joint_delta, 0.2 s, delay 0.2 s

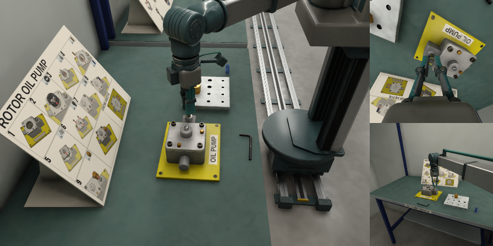R joints -53 95 208 208 1 -95 25, 575 695 966, -1 0 -100, -47 88 1, 12. Torso joints 627. Base. Camera 504 1326 1477, 10 -74 -67, -99 -10 -3

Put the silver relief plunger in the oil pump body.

R500496500500500504500488 B500500500
